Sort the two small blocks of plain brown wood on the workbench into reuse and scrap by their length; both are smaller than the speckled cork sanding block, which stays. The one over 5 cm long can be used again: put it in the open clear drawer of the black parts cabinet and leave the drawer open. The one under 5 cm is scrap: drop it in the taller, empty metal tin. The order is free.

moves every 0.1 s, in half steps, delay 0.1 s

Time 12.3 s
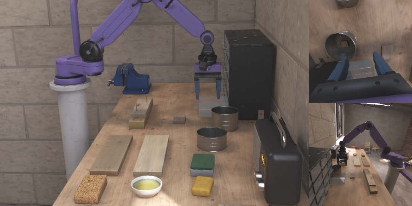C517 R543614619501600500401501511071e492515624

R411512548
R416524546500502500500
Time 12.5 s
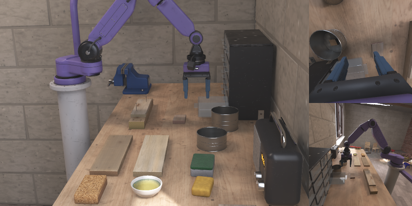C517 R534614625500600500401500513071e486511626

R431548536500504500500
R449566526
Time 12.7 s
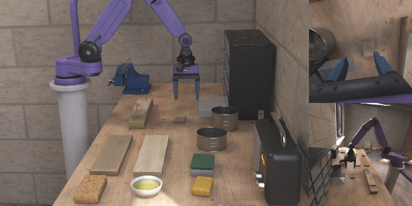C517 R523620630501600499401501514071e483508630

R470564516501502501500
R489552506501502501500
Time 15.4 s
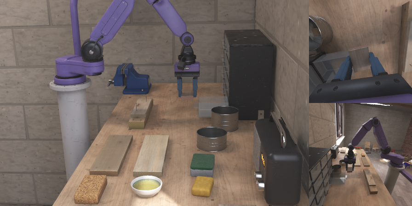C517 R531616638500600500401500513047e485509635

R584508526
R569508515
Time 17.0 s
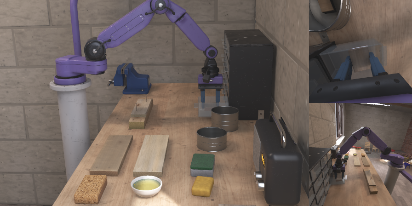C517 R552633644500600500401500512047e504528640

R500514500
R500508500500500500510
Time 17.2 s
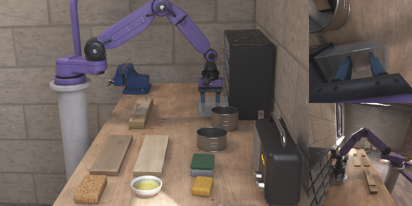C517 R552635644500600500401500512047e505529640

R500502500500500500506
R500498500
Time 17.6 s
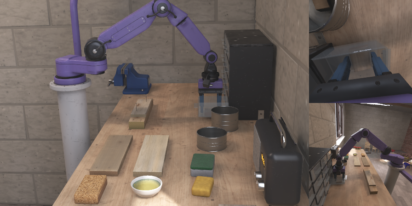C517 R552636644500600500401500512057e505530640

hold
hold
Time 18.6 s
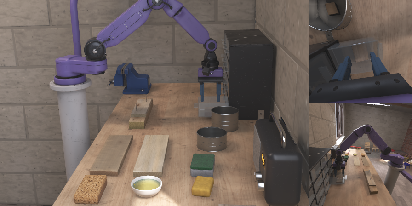C517 R551622644500600500401500512053e500521640

R458424506500500500540
R449436506499500501540
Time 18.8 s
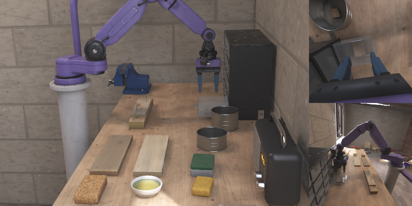C517 R549612645501600500401501512053e494515639

R452452503499500501540
R463466503501500501539
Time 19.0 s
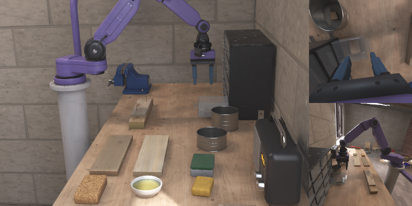C517 R542604646500600500401501512071e485507639

R482482502
R494494500
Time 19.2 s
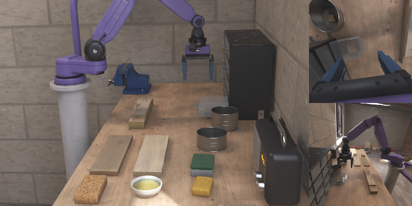C517 R538601646500600500401500512093e482505639

hold
hold
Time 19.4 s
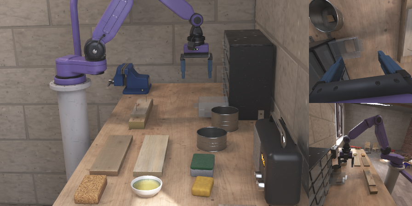C517 R538600646500600500401500512093e482505639

hold
hold
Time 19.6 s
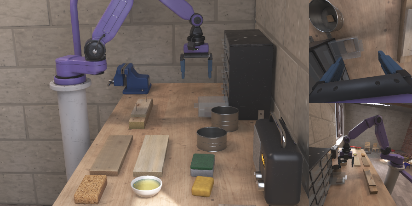C517 R538600646500600500401500512094e482505639

hold
hold
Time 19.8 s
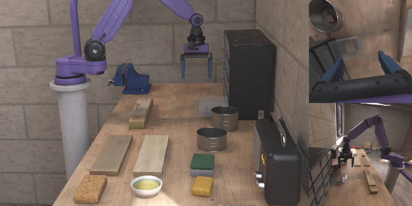C517 R538600646500600500401500512094e482505639

hold
hold
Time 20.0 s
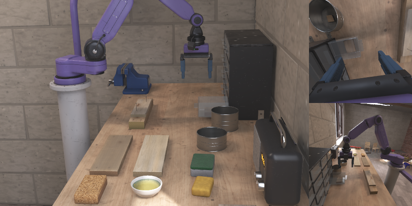C517 R538600646500600500401500512094e482505639

hold
hold
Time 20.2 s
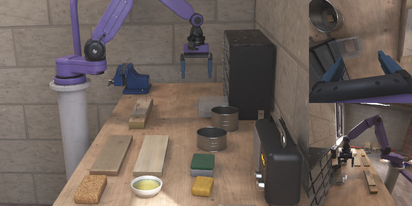C517 R538600646500600500401500512094e482505639

done
